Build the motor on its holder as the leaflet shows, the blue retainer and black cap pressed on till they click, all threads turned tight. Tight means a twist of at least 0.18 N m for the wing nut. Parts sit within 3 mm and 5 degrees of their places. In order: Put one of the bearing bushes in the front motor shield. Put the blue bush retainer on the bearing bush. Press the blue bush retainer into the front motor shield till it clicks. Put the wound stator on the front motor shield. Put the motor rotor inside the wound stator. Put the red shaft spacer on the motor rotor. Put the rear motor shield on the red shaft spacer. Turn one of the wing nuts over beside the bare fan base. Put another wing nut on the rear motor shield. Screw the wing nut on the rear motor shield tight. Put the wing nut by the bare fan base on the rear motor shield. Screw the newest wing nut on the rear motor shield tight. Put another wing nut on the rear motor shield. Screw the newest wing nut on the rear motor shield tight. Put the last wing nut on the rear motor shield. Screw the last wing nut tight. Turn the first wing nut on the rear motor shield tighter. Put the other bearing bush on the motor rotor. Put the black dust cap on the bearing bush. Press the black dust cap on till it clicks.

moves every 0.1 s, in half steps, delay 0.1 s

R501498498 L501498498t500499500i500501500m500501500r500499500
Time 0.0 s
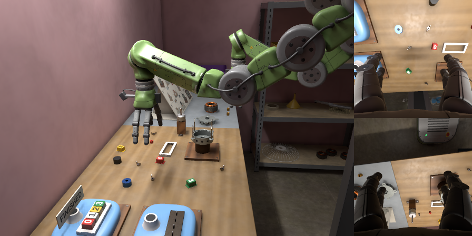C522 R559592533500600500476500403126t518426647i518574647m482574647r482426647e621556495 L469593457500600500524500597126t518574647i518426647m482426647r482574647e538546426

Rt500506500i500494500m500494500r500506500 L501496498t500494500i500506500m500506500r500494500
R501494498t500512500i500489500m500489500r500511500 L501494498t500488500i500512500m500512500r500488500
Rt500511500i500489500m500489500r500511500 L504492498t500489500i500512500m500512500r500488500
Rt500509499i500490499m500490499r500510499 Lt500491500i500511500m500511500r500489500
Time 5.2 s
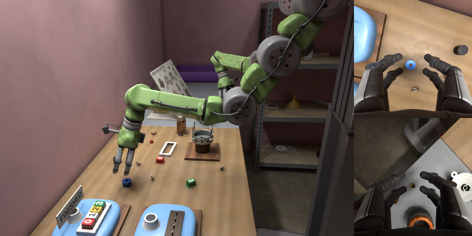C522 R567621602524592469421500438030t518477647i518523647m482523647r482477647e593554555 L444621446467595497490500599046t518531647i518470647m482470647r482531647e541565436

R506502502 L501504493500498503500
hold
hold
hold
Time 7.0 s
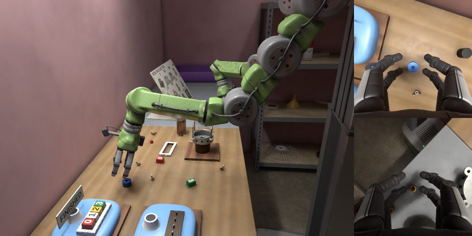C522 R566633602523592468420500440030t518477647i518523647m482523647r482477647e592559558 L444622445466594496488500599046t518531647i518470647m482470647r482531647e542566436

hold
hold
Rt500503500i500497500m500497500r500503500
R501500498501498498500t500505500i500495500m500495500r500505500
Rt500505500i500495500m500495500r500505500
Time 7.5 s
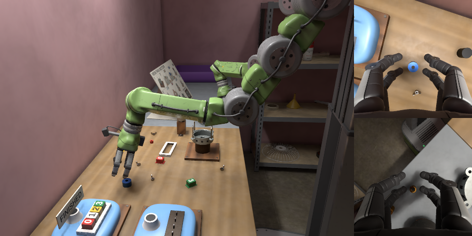C522 R566633602523592468420500440030t518477647i518523647m482523647r482477647e592559558 L444622445466594496488500599046t518531647i518470647m482470647r482531647e542566436

Rt500505500i500495500m500495500r500505500
Rt500505500i500495500m500495500r500505500
Rt500505500i500495500m500495500r500505500
Rt500505500i500495500m500495500r500505500
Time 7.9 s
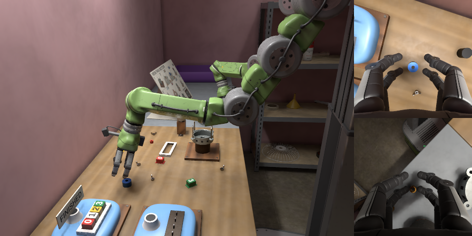C522 R566633602524592469420500440016t518484647i518516647m482516647r482484647e592559557 L444622445466594496488500599046t518531647i518470647m482470647r482531647e542566436

Rt500505500i500495500m500495500r500505500
R501498498t500505500i500495500m500499500r500501500
Rt500505500i500495500m500500499r500500499
Rt500505500i500494500
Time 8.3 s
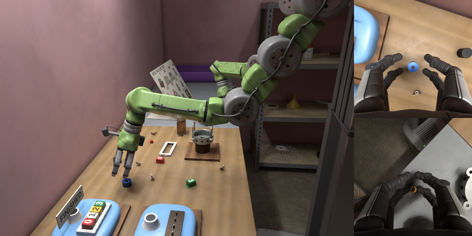C522 R566633602524592469420500440004t518491647i518511647m482514648r482486648e592559557 L444622445466594496488500599046t518531647i518470647m482470647r482531647e542566436

Rt500501500i500499500m500497499r500503499
R500496497t500503498i500494497m500491497r500509497
R498480490t500507496i500489494m500485495r500515495
R492464475t500510494i500484491m500481492r500519492
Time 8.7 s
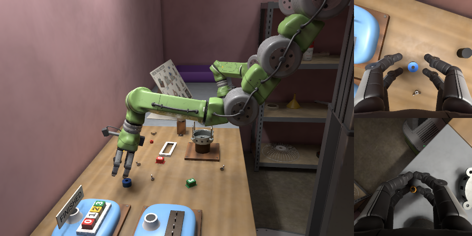C522 R566633602524592469420500440000t518493647i518508647m482514647r482486647e592559557 L444622445466594496488500599046t518531647i518470647m482470647r482531647e542566436

R479456444500502500500t500503498i500494497m500491497r500509497
R466458415t500500499i500498499m500494498r500506498
R457458398e508484442 Le496498502
R455458391e509468445 Le496498502
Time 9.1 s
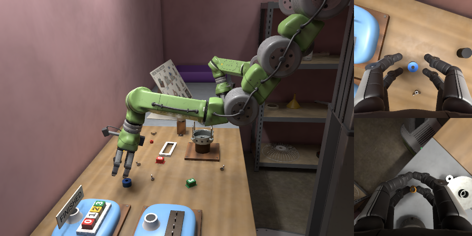C522 R563626594524592469420500440000t518494646i518506646m482513647r482487647e593558550 L444622445466594496488500599046t518531647i518470647m482470647r482531647e542566436

R455456388i500498499e509464451 Le496498502
R454456389e507462457 Le496498502
R454456389e505462463 Le496498502
R454458389e504466467 Le497500500
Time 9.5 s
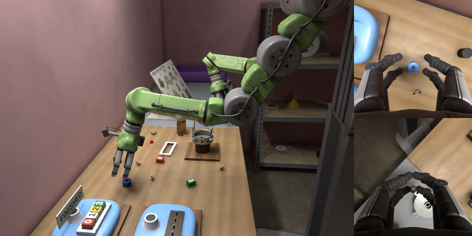C522 R552616569524592470420501440000t518493645i518506646m482513647r482487647e596552538 L444622445466594496488500599046t518531647i518470647m482470647r482531647e542566436

R454458389e503478471
R454458389t500503500i500497499e497490475
R454456389e494494479
R454456389e487494481
